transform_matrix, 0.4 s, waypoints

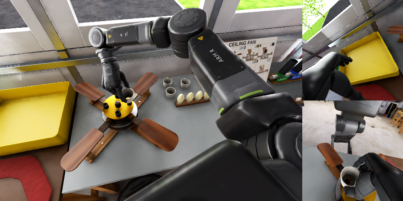R 427 -113 218, -18 -29 -94, -84 53 0, 33, tips 15 15 124, 15 80 125, 6 45 63, -10 43 56, -22 42 51. L 447 351 325, 0 0 -100, -100 0 0, 96, tips 15 12 123, 21 -106 124, 4 -106 125, -13 -107 122, -28 -104 102. Base. Head -28 52. Camera 61 -33 642, 54 -29 -79, -47 -88 0
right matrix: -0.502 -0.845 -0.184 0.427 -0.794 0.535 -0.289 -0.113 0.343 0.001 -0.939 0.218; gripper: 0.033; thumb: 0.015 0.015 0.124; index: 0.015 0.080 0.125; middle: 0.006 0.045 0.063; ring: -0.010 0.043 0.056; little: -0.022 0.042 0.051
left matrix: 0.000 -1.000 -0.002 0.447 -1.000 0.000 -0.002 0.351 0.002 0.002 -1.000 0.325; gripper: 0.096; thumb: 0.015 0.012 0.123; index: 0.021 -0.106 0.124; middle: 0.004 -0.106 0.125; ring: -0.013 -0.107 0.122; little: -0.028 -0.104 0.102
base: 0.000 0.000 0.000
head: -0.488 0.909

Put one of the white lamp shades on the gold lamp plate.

right matrix: -0.500 -0.846 -0.183 0.427 -0.795 0.533 -0.290 -0.115 0.343 0.000 -0.939 0.218; gripper: 0.018; thumb: 0.016 0.029 0.122; index: 0.016 0.066 0.123; ring: -0.010 0.042 0.056; little: -0.021 0.041 0.051
head: -0.486 0.907
